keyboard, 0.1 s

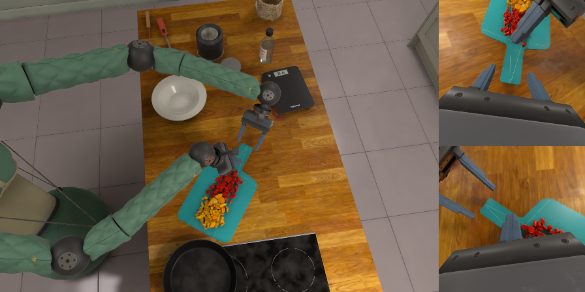R 47 1194 490, 60 78 19, 30 -1 -95, 0. L 87 1198 569, -35 67 -65, -88 0 47, 68. Camera 1240, -2 91 42, 100 2 0

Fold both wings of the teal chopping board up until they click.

-
